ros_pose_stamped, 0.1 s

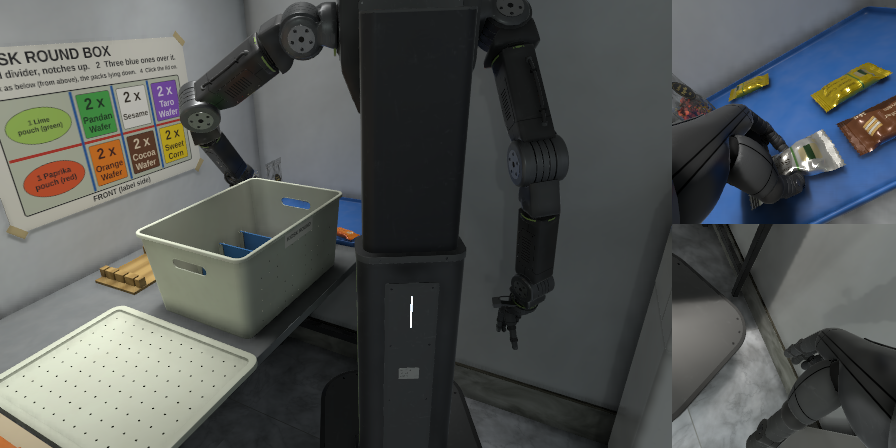R -40 -269 572, -21 0 -98, 98 0 -21, 81, tips 13 -10 103, 18 89 104, 3 90 105, -11 90 102, -24 88 86. L 371 342 747, -12 -24 -96, -91 42 0, 12, tips 13 -21 104, 14 -56 105, 6 -37 57, -8 -34 52, -18 -33 47. Base. Camera -973 148 1317, 91 1 -41, -1 -100 -3
right_pose: {position: {x: -0.0397, y: -0.2691, z: 0.5725}, orientation: {x: -0.704, y: -0.703, z: 0.074, w: 0.075}}
right_gripper: {position: 0.0806}
right_thumb: {thumb_x: 0.0125, thumb_y: -0.0104, thumb_z: 0.1033}
right_index: {index_x: 0.0177, index_y: 0.0891, index_z: 0.1042}
right_middle: {middle_x: 0.0033, middle_y: 0.0897, middle_z: 0.1053}
right_ring: {ring_x: -0.0105, ring_y: 0.0900, ring_z: 0.1022}
right_little: {little_x: -0.0237, little_y: 0.0879, little_z: 0.0857}
left_pose: {position: {x: 0.3715, y: 0.3419, z: 0.7468}, orientation: {x: 0.532, y: -0.836, z: 0.070, w: 0.113}}
left_gripper: {position: 0.0124}
left_thumb: {thumb_x: 0.0133, thumb_y: -0.0212, thumb_z: 0.1039}
left_index: {index_x: 0.0135, index_y: -0.0557, index_z: 0.1048}
left_middle: {middle_x: 0.0057, middle_y: -0.0368, middle_z: 0.0575}
left_ring: {ring_x: -0.0081, ring_y: -0.0342, ring_z: 0.0516}
left_little: {little_x: -0.0182, little_y: -0.0331, little_z: 0.0467}
base: {forward: 0.0000, left: 0.0000, turn_left: 0.000}

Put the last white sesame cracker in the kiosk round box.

right_pose: {position: {x: -0.0399, y: -0.2692, z: 0.5725}, orientation: {x: -0.704, y: -0.703, z: 0.073, w: 0.075}}
right_thumb: {thumb_x: 0.0125, thumb_y: -0.0103, thumb_z: 0.1033}
right_index: {index_x: 0.0178, index_y: 0.0890, index_z: 0.1043}
right_middle: {middle_x: 0.0033, middle_y: 0.0896, middle_z: 0.1053}
right_ring: {ring_x: -0.0106, ring_y: 0.0899, ring_z: 0.1022}
right_little: {little_x: -0.0237, little_y: 0.0878, little_z: 0.0858}
left_pose: {position: {x: 0.3715, y: 0.3416, z: 0.7832}, orientation: {x: 0.532, y: -0.836, z: 0.071, w: 0.114}}
left_gripper: {position: 0.0092}
left_thumb: {thumb_x: 0.0133, thumb_y: -0.0239, thumb_z: 0.1039}
left_index: {index_x: 0.0136, index_y: -0.0546, index_z: 0.1046}
left_middle: {middle_x: 0.0056, middle_y: -0.0367, middle_z: 0.0573}
left_ring: {ring_x: -0.0089, ring_y: -0.0342, ring_z: 0.0506}
left_little: {little_x: -0.0181, little_y: -0.0339, little_z: 0.0466}
